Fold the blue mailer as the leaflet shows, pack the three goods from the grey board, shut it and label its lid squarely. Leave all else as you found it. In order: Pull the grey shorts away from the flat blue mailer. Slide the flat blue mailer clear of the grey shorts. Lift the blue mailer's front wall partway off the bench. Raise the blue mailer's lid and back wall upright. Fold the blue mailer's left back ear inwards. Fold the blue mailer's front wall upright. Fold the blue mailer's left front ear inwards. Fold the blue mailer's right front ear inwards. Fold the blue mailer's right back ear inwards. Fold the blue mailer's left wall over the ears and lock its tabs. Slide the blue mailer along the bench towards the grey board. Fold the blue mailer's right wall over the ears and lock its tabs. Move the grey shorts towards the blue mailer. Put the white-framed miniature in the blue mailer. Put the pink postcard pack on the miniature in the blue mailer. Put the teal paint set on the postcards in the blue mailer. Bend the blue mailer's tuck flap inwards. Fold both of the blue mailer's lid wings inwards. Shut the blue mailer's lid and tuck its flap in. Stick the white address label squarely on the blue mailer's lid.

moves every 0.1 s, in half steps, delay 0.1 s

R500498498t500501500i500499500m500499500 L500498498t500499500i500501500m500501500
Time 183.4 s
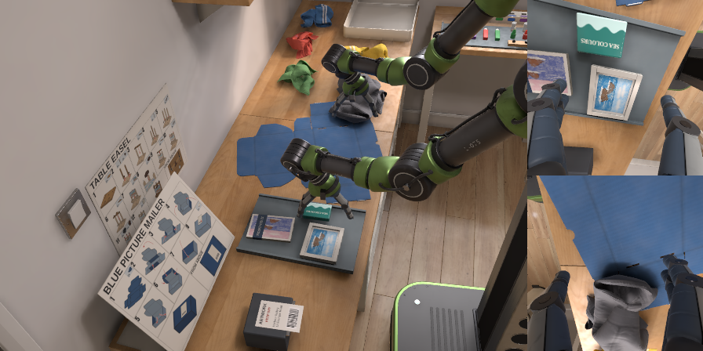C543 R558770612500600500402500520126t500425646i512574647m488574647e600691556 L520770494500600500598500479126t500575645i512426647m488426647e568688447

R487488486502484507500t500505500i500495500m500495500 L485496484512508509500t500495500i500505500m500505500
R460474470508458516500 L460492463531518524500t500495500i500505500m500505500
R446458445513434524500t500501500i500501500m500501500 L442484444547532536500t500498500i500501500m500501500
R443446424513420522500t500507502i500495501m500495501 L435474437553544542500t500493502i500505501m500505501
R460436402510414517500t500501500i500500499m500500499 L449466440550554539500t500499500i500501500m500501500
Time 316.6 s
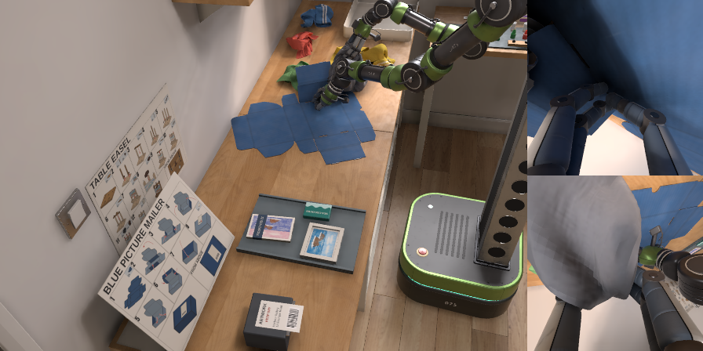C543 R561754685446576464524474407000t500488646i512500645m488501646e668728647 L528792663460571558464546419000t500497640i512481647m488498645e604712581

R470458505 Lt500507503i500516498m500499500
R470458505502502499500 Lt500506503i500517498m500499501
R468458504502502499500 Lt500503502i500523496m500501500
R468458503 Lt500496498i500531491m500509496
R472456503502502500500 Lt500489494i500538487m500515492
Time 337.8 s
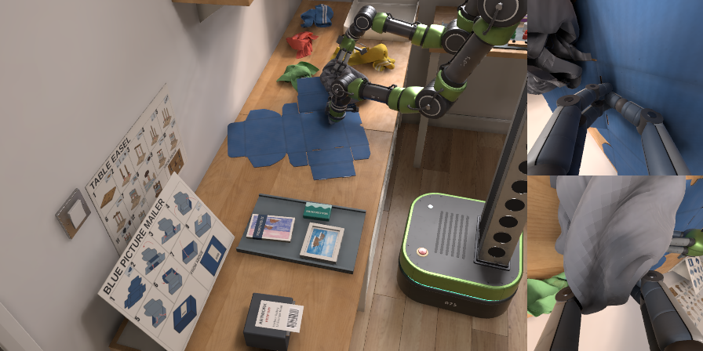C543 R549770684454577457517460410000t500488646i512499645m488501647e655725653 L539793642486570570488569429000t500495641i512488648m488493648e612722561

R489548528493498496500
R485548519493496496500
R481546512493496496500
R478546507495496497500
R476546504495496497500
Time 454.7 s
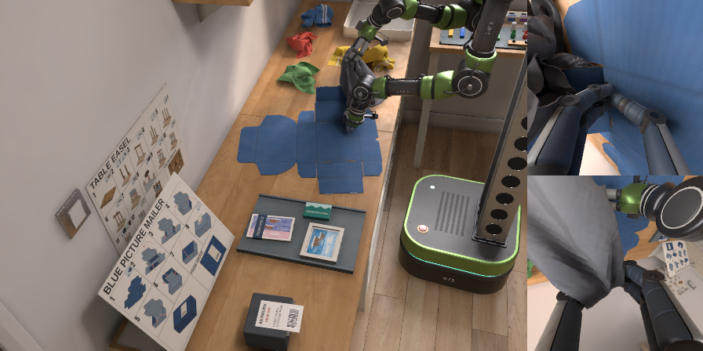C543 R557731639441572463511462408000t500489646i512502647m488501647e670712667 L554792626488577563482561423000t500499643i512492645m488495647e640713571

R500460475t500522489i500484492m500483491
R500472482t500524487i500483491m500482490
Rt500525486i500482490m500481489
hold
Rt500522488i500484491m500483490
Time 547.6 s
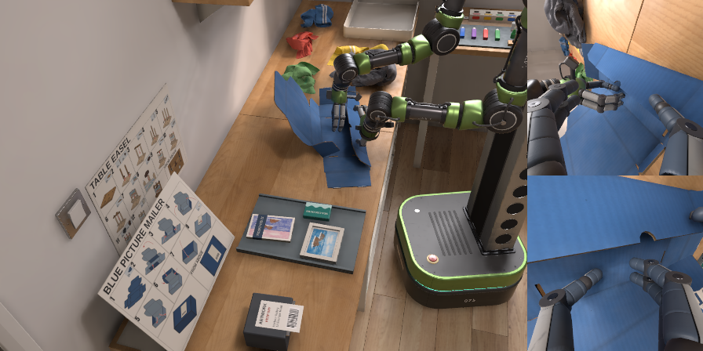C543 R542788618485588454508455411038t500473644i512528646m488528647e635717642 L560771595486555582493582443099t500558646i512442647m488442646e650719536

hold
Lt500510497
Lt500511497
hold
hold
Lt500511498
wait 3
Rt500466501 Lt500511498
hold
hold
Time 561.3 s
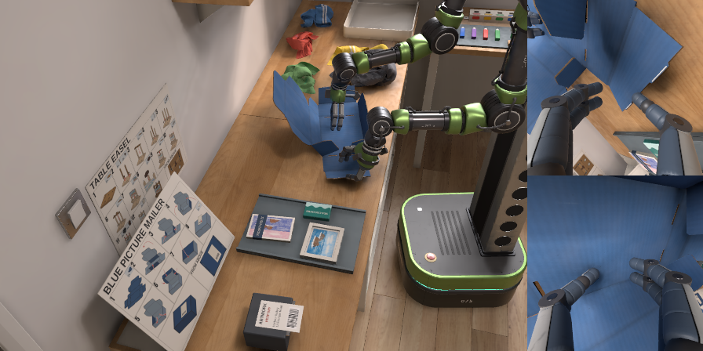C543 R541787618486588455508456410042t500469646i512528646m488528647e634716642 L544778552455578545517556419041t500533646i512475646m488475647e651719536

Rt500497501 L501474548t500487497
Rt500498501 L501486531t500488498
Rt500499501 L498494491
L497498452
Rt500498500 L504502425506510501500t500500501
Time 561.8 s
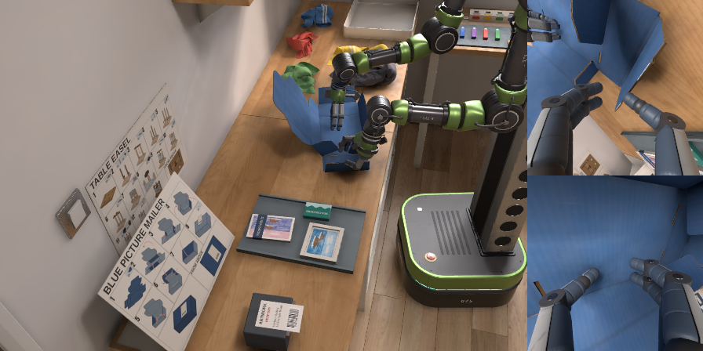C543 R541787619486588455508456410041t500470646i512528646m488528647e634716642 L544773557456578545517556419028t500520644i512475646m488475647e651719536

Rt500498500 L512506417508520500500t500502501
L523508425512532501500t500503501
Rt500498501 L528510435514540501500t500505501
L530512444514546501500t500505501
L532512446514548501500
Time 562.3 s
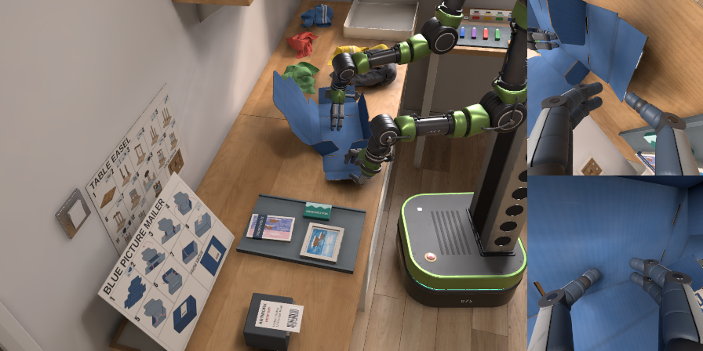C543 R541788619486588455508456411041t500470645i512528646m488528647e634716642 L547774543465574558502562422032t500523645i512475646m488475647e652719536

Rt500498501 L531512448514548501500
L531512450514544501500t500501500
L521508464510532500500
Rt500498501
L506502493
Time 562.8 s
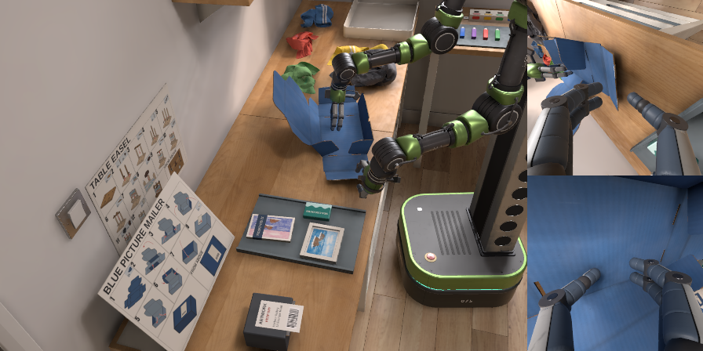C543 R541788618486588455508456411040t500471645i512528646m488528647e634716642 L553777533484567572480569431034t500526646i512475646m488475647e647719534

Rt500498501
hold
hold
R504480501499504506500t500488501i500509500m500509500 L494482540497500503500t500503500i500497500m500497500
R506450508495506511500t500477500i500517500m500517500 L489466580494498507500
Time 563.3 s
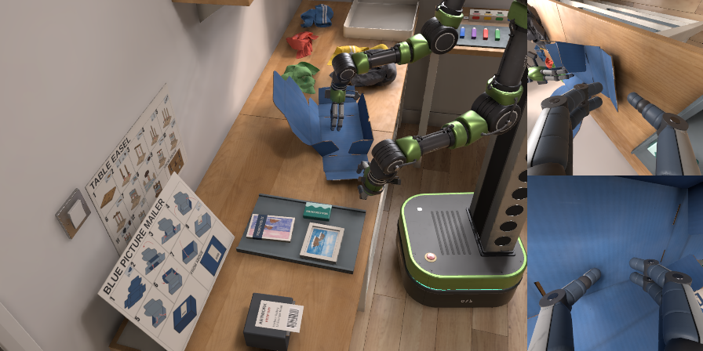C543 R541788618486588455508456411040t500471645i512528646m488528647e634716642 L553777533485567573479570431035t500526646i512475646m488475647e646719534

R519418530485502519500t500466498i500524500m500524500 L484450614494496509500i500498500
R538400555471496526500t500476498i500523500m500523500 L486446624494496509500
R553394571462490530500t500490500 L485444626495496511500
R561396579459488531500t500500501 L485446628493496511500
R574416582461486525500 L489456629491496510500
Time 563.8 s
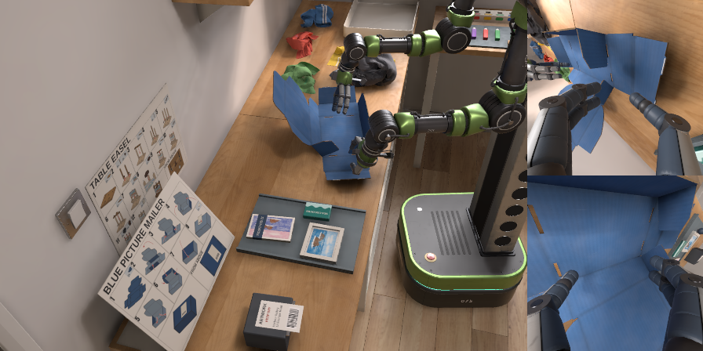C543 R546771626474578442516444418101t500439645i512557647m488557647e647719645 L550767555479570569476565428040t500529646i512472647m488472647e651719536

R590444586464486520500 L493466630486494507500
R604466588465486516500t500501500 L498476633482494506500
R610478587466488512500 L503482637480492505500
R604486571466496504500 L507486638478492505500
R590494551468506496500 L510490636478490505500
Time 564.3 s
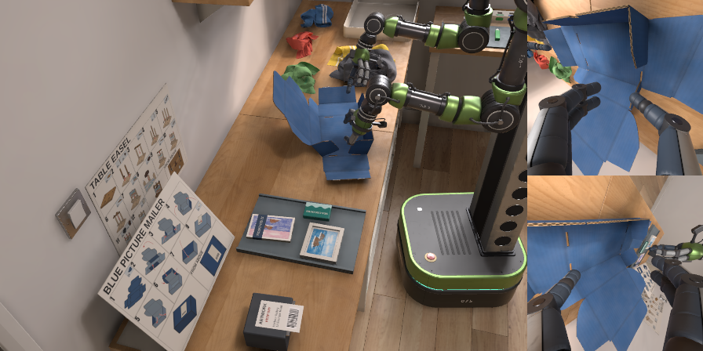C543 R565761643472557423530429436100t500441646i512558647m488558647e665719643 L548762582473576559477555419040t500529646i512472647m488472647e650719536

R571504522469520482500 L505498629479492503500
R555512501468530471500 L500512615480492499500
R547518487468538463500 L489548580486496490500
R541526483470540462500 L475584543492498482500
R529558484478530472500 L462612513498500473500
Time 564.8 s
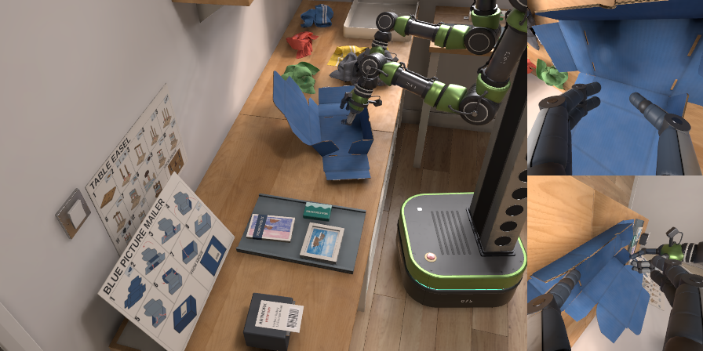C543 R578762647465543417508413451100t500441646i512558647m488558647e671718638 L548765605471584546482543411040t500529646i512472647m488472647e639718544

R515586491 L456618502499500469500
R505580495 L462602497500500473500
L474580498498500481500
L488560499500500490500
L496544499
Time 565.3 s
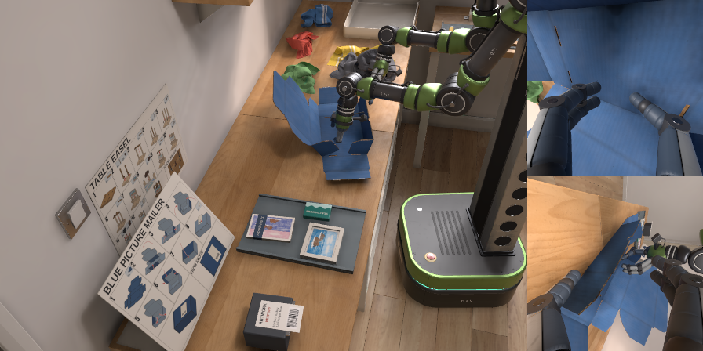C543 R580774645461540417495409458100t500441646i512558647m488558647e672718637 L541786606487588546490545411040t500529646i512472647m488472647e624714552

L502528499
hold
L506518501500500498500t500507502
L505518503t500510503
Lt500512504
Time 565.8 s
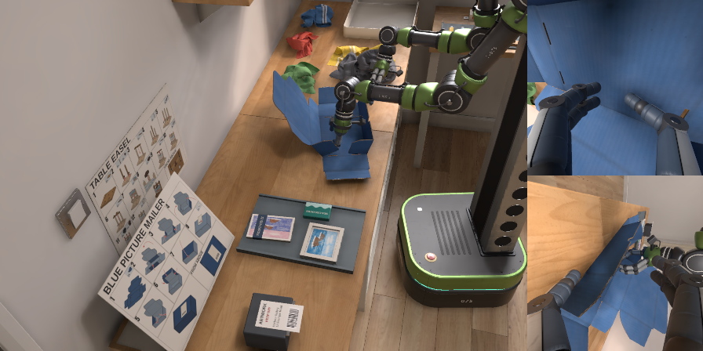C543 R581774645461541418496410458100t500441646i512558647m488558647e672718637 L540789605487588545490544411033t500522643i512472647m488472647e621713553

Lt500513504
Lt500515505
Lt500516505
Lt500517505
R496500501 Lt500518504
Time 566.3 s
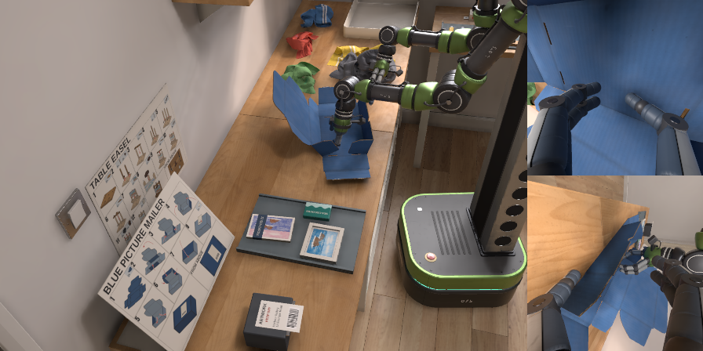C543 R581774645461541418496410458100t500441646i512558647m488558647e672718637 L540789605487589545490544411034t500523644i512472647m488472647e621713553

Lt500519504
Lt500520504
Lt500521504
Lt500522504
Lt500522503
Lt500523503
R487506509 Lt500524503
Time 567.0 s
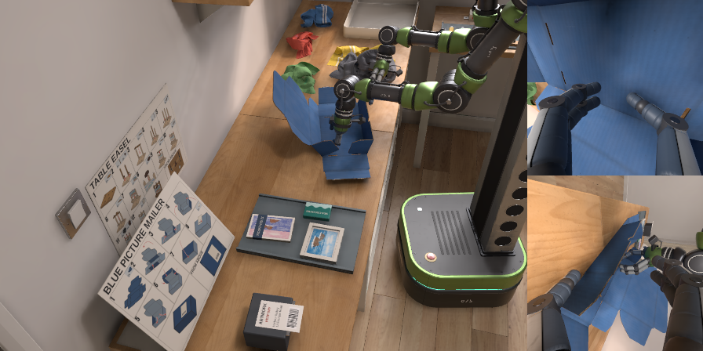C543 R580774645460541418496410458100t500441646i512558647m488558647e671718637 L540788606487589545490544411036t500525645i512472647m488472647e621713554

R467516525500496498500
R442518533500492498500 Lt500525503
R425510529500488500500
R415498512500484500500 Lt500526502
R414488489500482500500
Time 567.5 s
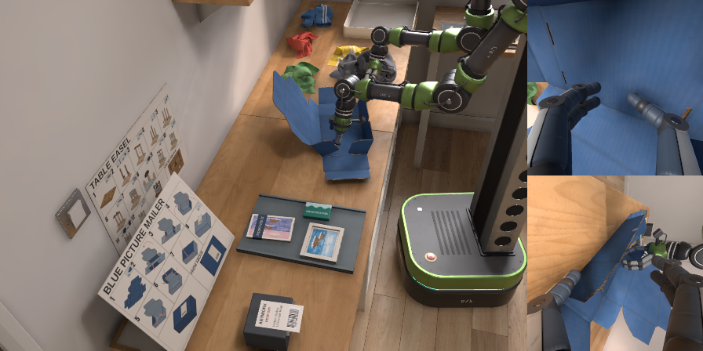C543 R573777649464541416497409458100t500441646i512558647m488558647e663719643 L540788606487589545490544411037t500526645i512472647m488472647e621712554

R420484464500480500500 Lt500526502
R432482442500480500500 Lt500526502
R450486426500480500500 Lt500526502
R472488415500478500500 Lt500527502
R495494412500476500500
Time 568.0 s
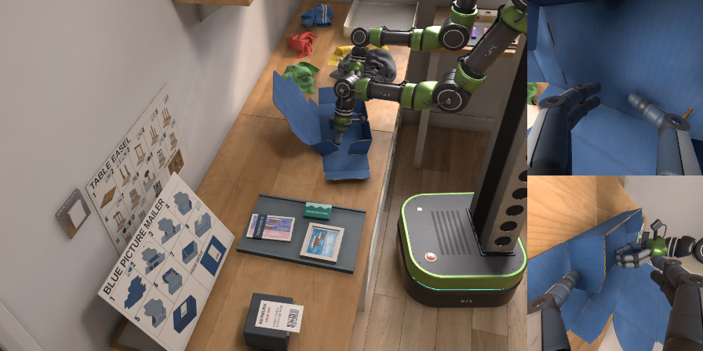C543 R559774643475540412502409458101t500440646i512558647m488558647e650719650 L540788606487589545490544411038t500527645i512472647m488472647e621712554

R515500415500474500500t500501500
R528506429500476500500 Lt500528502
R537512443500480500500
R532512463500486500500
R520508478 Lt500529502
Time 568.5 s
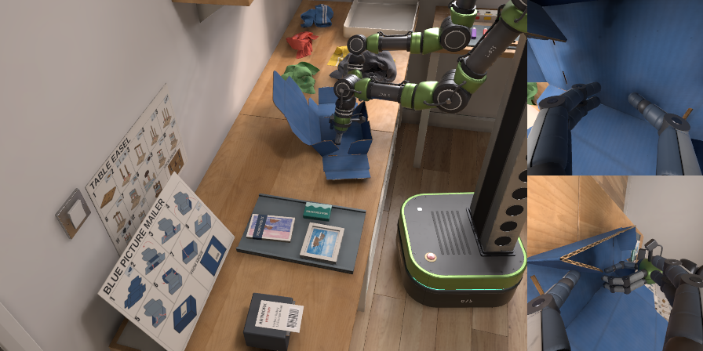C543 R562774627490541409509410458101t500441645i512558647m488558647e650719648 L540788606487589545491544411038t500527645i512472647m488472647e621712554

R499500498500500500500 Lt500529501
R479494518500508500500
R464490545500516500500 Lt500529501
R459492574500526500500
R467494601500528500500
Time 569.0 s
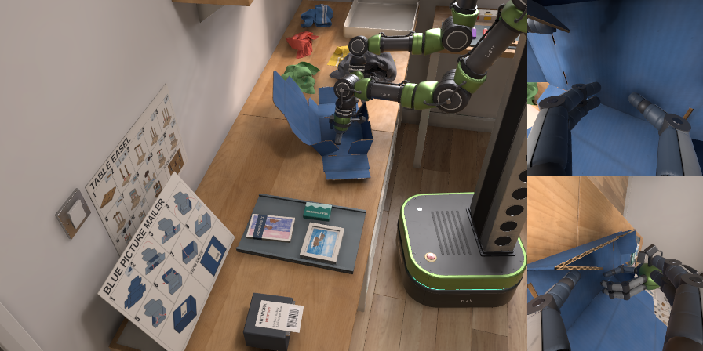C543 R562774627490541409510410458100t500441646i512558647m488558647e650719648 L540788606487588545490544411039t500528645i512472647m488472647e621712554

R485496618500526500500
R499496603500520498500
R502498566
R501498529
hold
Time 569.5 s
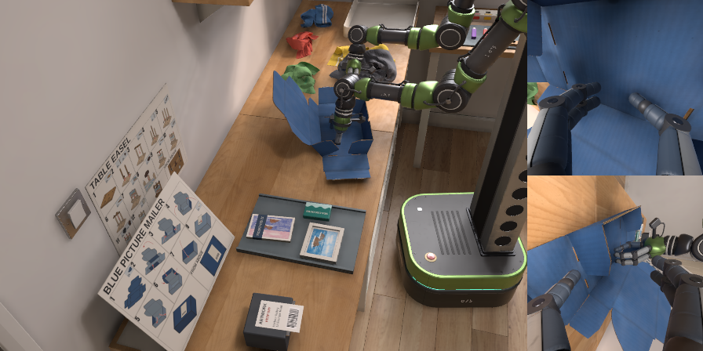C543 R558773647475540412502409458100t500441646i512558647m488558647e648719651 L540788607487589545491544411039t500529645i512472647m488472647e621712554

R499500498500500500500
hold
hold
R467498525502488519500t500495500i500504500m500504500
R436494550503476538500t500487500i500512500m500512500
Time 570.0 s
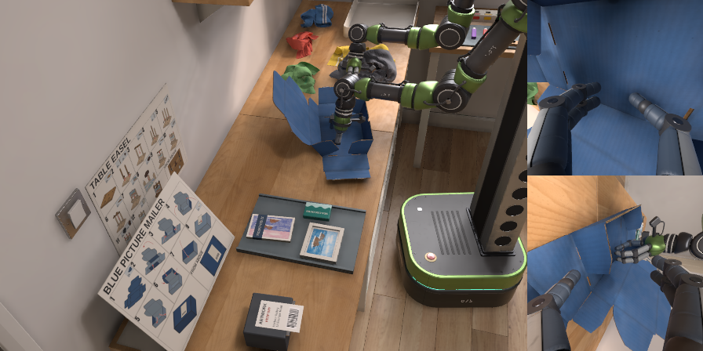C543 R559772648475540412502409458100t500441646i512558647m488558647e648719651 L540788607487588545490544411039t500529645i512472647m488472647e621712554

R408490574504466552500t500485500i500515500m500515500
R398490578504466552500
R394496562503478540500
R389504541502494523500
R386512505499514504500
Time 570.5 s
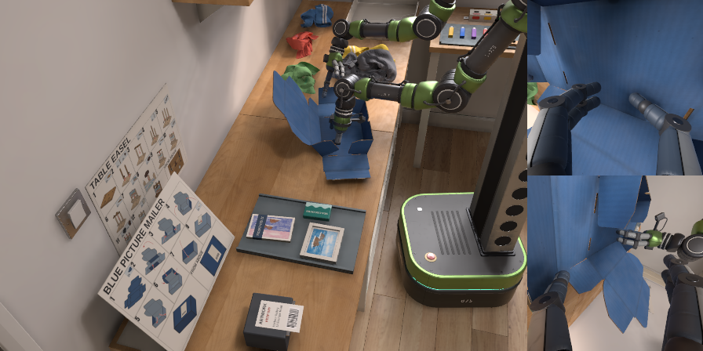C543 R541771662481534408538416461126t500425645i512574647m488574647e631714662 L540788607487589545491544411039t500529645i512472647m488472647e621712554

R392516471497526489500
R422518433497524487500
R462516410500512492500
R511512429503496503500 Lt500528502
R550508465505482514500
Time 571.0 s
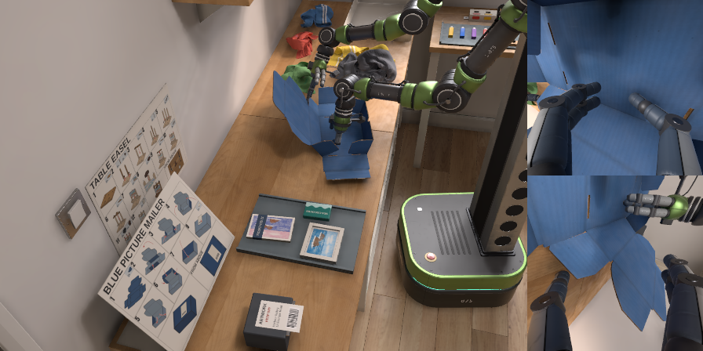C543 R524774653473534410531414458126t500425646i512574647m488574647e618708664 L540788606487589545491544411039t500528645i512472647m488472647e621712554

R574504493506476518500 Lt500528502
R582496500503474519500
R580484485502482515500
R575474465501492511500
R560470441501500506500
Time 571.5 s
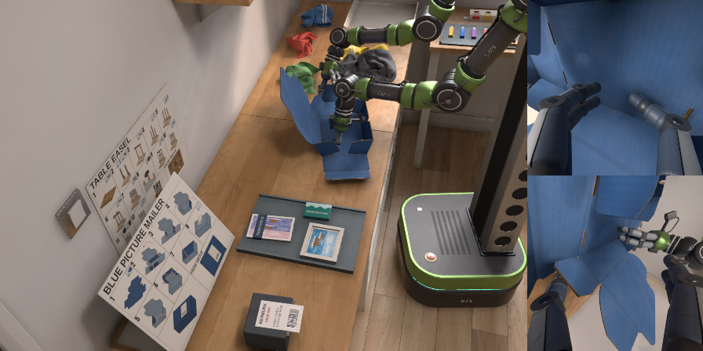C543 R539773650482534408546420461126t500425645i512574647m488574647e629714660 L540788607487589545491544411039t500528645i512472647m488472647e621712554

R543472424500504502500
R522480413500506500500 Lt500527502
R502490410498508500500t500502501
R485502412498508500500
R472512421498508500500t500503501
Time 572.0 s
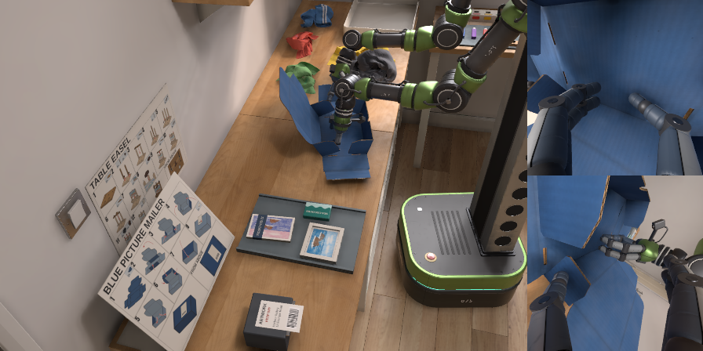C543 R545769635478535409546421459126t500423645i512574647m488574647e645718651 L540788606487589545491544411039t500528645i512472647m488472647e621712554

R464520436
R464522452500506500500
R474516471
R486508488
R508494508500498500500
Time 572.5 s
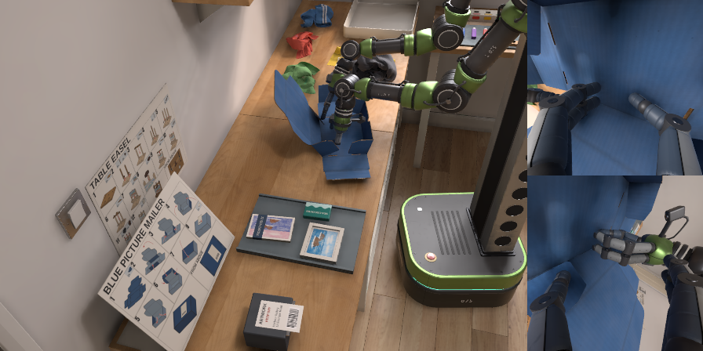C543 R540772624474534410544421457126t500426646i512574647m488574647e643718649 L540788606487589545491544411039t500528645i512472647m488472647e621712554

R525484531500496500500
R534480562500492500500t500499500
R533484591500490500500
R522488612500490500500
R510494618500492500500
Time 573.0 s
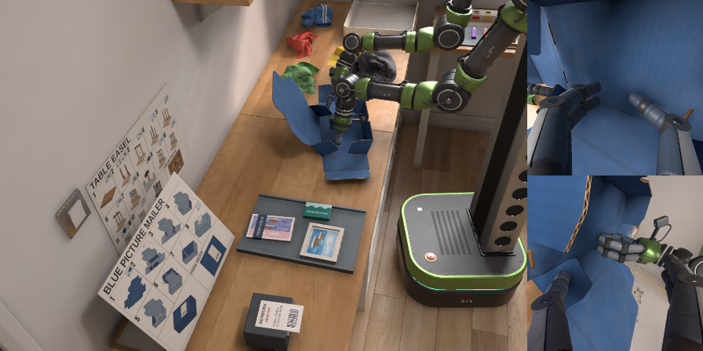C543 R545769634477534409546421459126t500425646i512574647m488574647e645718650 L540788606487588545490544411039t500528645i512472647m488472647e621712554

R501496587
R499500547
hold
hold
R498500500
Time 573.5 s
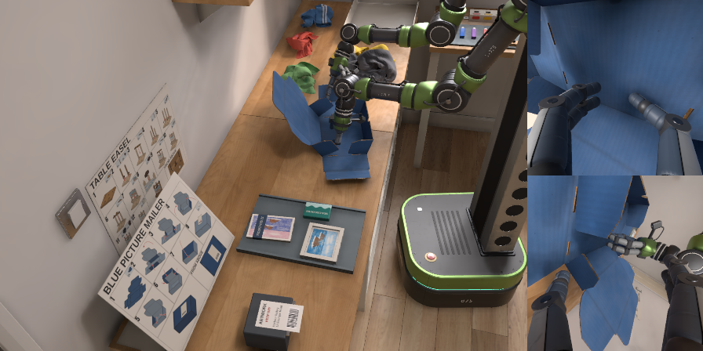C543 R546768648480534408547421460126t500425646i512574647m488574647e641717655 L540788606487589545491544411039t500528645i512472647m488472647e621712554

hold
R498496501t500508500i500492500m500492500
R496486507t500512500i500488500m500488500
R495478511i500489499m500489499 Lt500526502
R495472513t500510499i500490499m500490499
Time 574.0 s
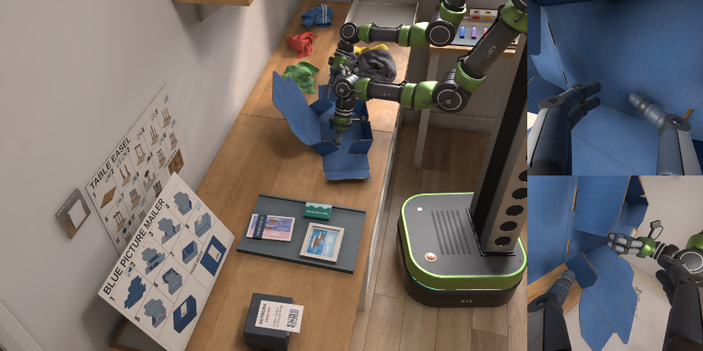C543 R546767649480534408547421460112t500435646i512564647m488564647e640717655 L540788606487589545491544411039t500528645i512472647m488472647e621712554

R495472513t500510500i500489500m500489500
R494470515500498500500t500511499i500488500m500488500
R493476513507500498500t500511500i500487500m500488500
R490482506518500494500t500511500i500488500m500488500
R490488500531504491500t500512500i500488500m500488500
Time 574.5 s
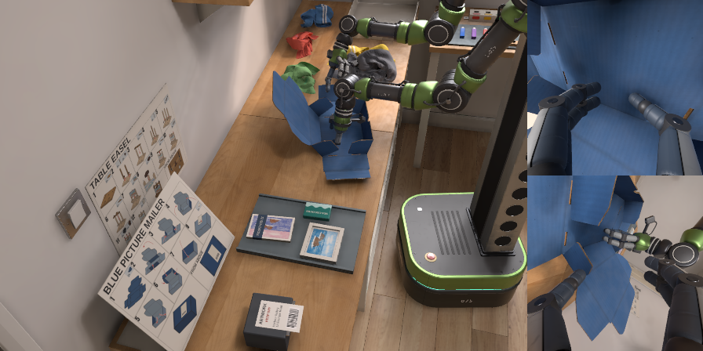C543 R545761652480536409547422459079t500450646i512547646m488547647e639717656 L540788606487589545491544411039t500528645i512472647m488472647e621712554

R489494493538504489500t500512500i500488500m500488500
R488496491542506490500t500512500i500488500m500488500
R487496493544504488500t500512500i500488500m500488500
R485496492546504489500t500503500i500498500m500498500
R487496493546504489500t500511497i500492498m500492498
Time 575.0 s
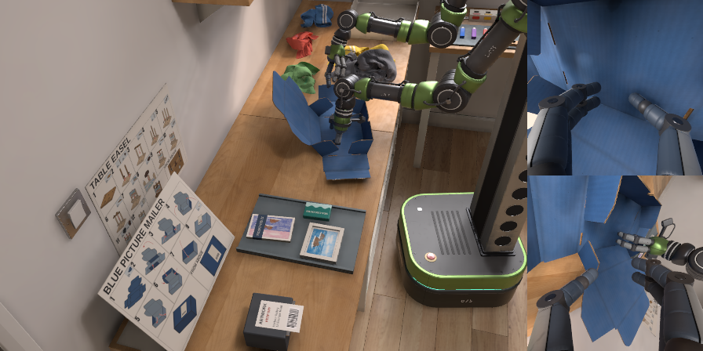C543 R543761652481560423540432438044t500468646i512529647m488530647e640717653 L540788606487589545491544411039t500528645i512472647m488472647e621712554

R485496492544506488500t500502500i500499500m500498500
R487498493544506488500t500510498i500492499m500492499
R486498490544506488500t500500501i500499501m500499501
R486498490544506488500t500506499i500495499m500495499
R486498490544506488500t500497501i500502501m500502501
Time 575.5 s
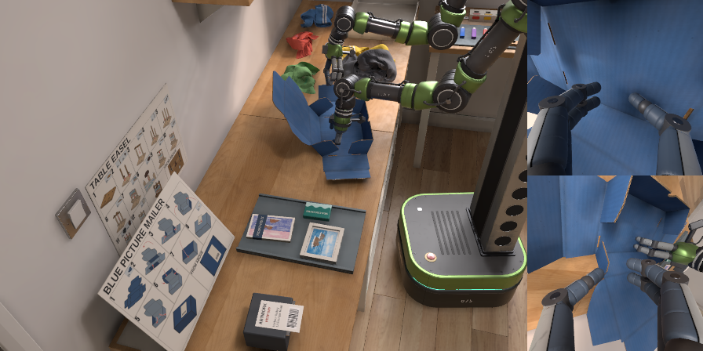C543 R541761651485583446532452418032t500476645i512524646m488524646e639717650 L540788606487589545491544411039t500528645i512472647m488472647e621712554

R486498490544504488500
R488500491545504486500
R486500490544504488500m500501500
R488506491535504490500
R492518492522504493500
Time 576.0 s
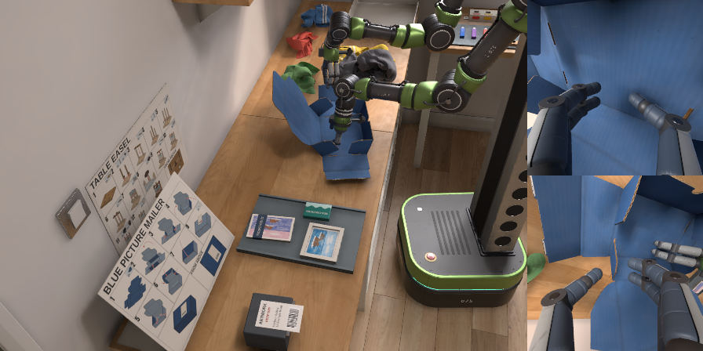C543 R539761650490595471526475407035t500473645i512526647m488526647e633716647 L540788606487589545491544411039t500528645i512472647m488472647e621712554

R494528492511502497500
R496536493
R498532493
hold
hold
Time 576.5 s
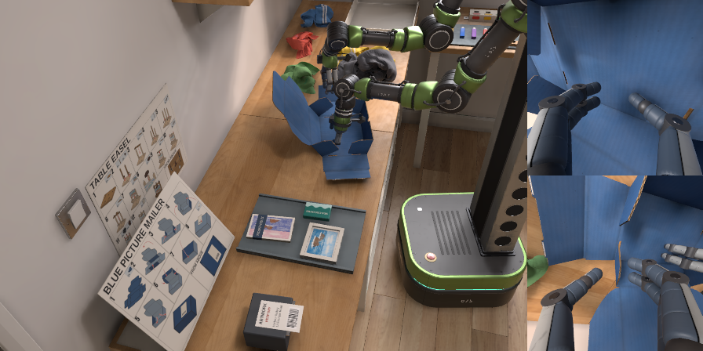C543 R538766649493598481524483404035t500473645i512526647m488526647e631715645 L540788606487589545491544411039t500528645i512472647m488472647e621712554

Lt500525503
hold
hold
Lt500526502
hold
R496502499 Lt500527502
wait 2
Lt500528502
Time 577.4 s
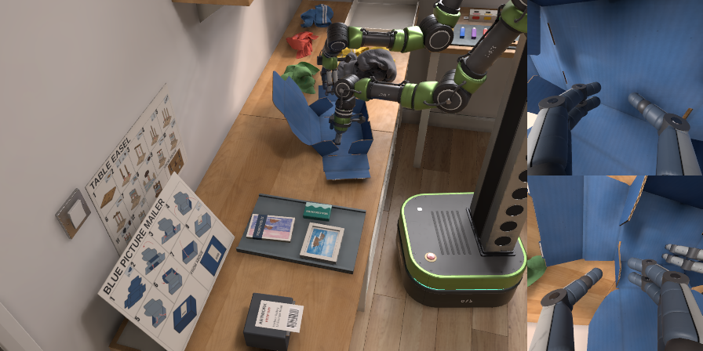C543 R537767649493598481525483404035t500473645i512526647m488526647e631715645 L540788606487589545491544411038t500527645i512472647m488472647e621712554

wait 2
R497518495t500505500i500495500m500495500
R494538492500498500500 Lt500529501
R492552490t500505500i500494500m500495500
R492556490t500505500i500494500m500495500
R493558488t500505500i500494500m500495500 Lt500529501
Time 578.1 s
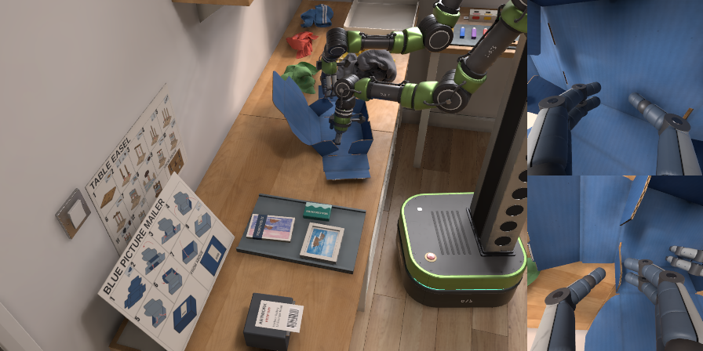C543 R537772648493598481525483405025t500478645i512520647m488521647e631715645 L540788606487589545491544411039t500528645i512472647m488472647e621712554

R493558488t500505500i500494500m500495500
R493558488t500505500i500494500m500495500
R495554488t500505500i500494500m500495500
R496538491t500505500i500494500m500495500
Rt500505500i500494500m500495500
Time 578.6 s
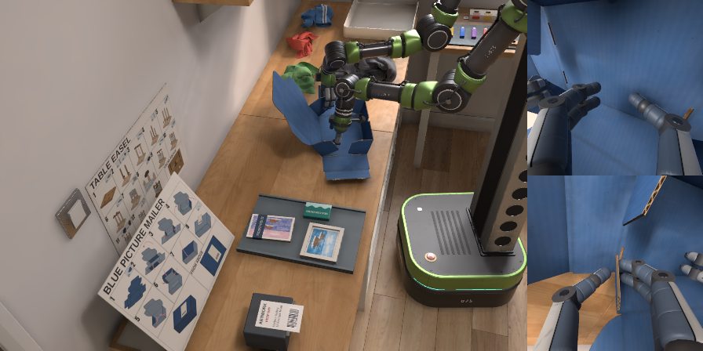C543 R536784646493598481525483405009t500486645i512512647m488513647e629715644 L540788606487589545491544411039t500528645i512472647m488472647e621712554

R499508498t500505500i500494500m500495500
Rt500505500i500495500m500494500
Rt500499500i500499499m500494500
Rt500505497i500494497m500497498
Rt500514493i500488494m500492495
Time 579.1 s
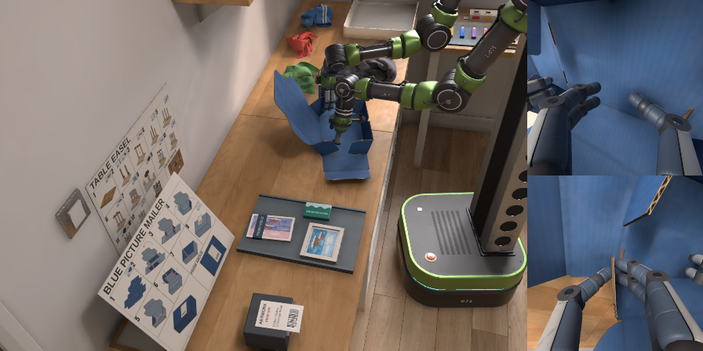C543 R536785646493598481525483405001t500489646i512507647m488507647e629715644 L540788606487588545491544411039t500528645i512472647m488472647e621712554

Rt500522488i500483491m500487492
Rt500522488i500481491m500485492
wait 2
R502502492498516501500
R506504485498532501500
R510508478496546501500
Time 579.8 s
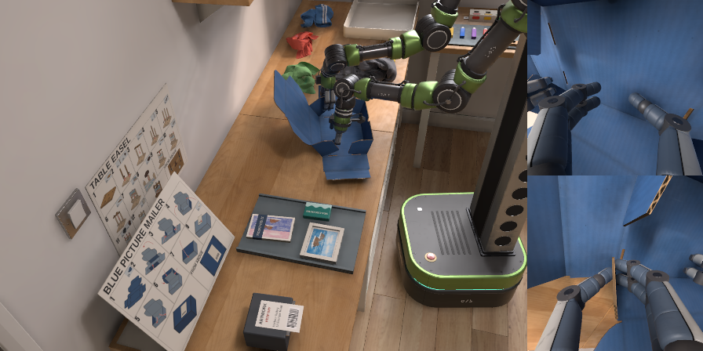C543 R536785645493598481524483404000t500492644i512506647m488506646e629715644 L540788606487589545491544411039t500528645i512472647m488472647e621712554

R512510476496552501500
R510514476493554502500
R508516475491554502500
R506516475491554504500
R506518477489554503500t500519490i500480489
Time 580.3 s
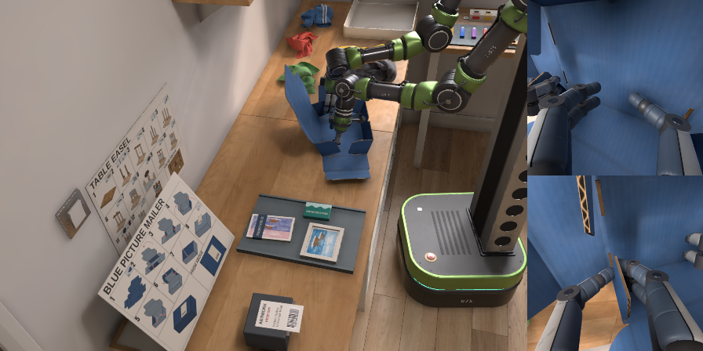C543 R537787641483597481490479403000t500493644i512507647m488507646e629715643 L540788606487588545491544411039t500528645i512472647m488472647e621712554

R504518476489552503500
R501520478487550503500
R501522480487542501500
R502524484489534501500
R501526488t500517492i500479488m500483492
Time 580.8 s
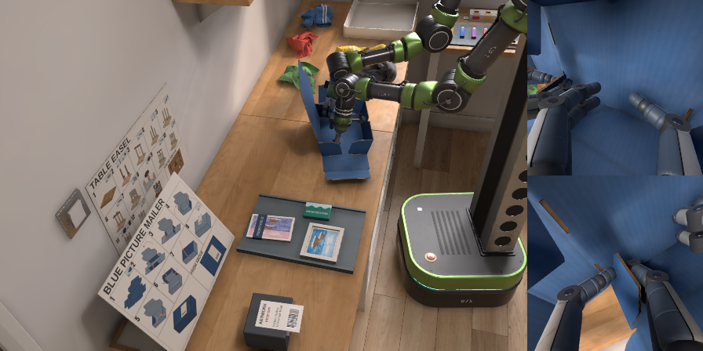C543 R537789637472594482458471414000t500494643i512507648m488508646e629715642 L540788607487588545491544411039t500528645i512472647m488472647e621712554

R502528492496510499500
R501524494t500515493i500477487
Rt500517491i500480490
Lt500527502
hold
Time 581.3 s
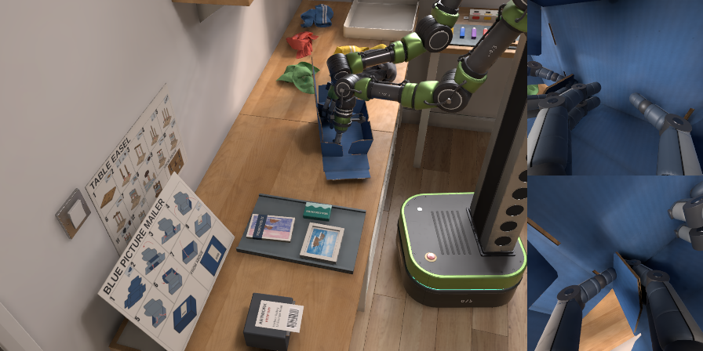C543 R537791636469593482450468419000t500495642i512508647m488508646e628714642 L540788607487588545490544411040t500529645i512472647m488472647e621712554

hold
L503500495501500502500t500500502i500508500m500509500
L506472493502500507500t500491501i500512500m500512500
L513438489503502513500t500488500i500512500m500513500
L521404482503502521500t500494498i500502499m500503499
L536390472502500527500t500488495i500508497m500509497
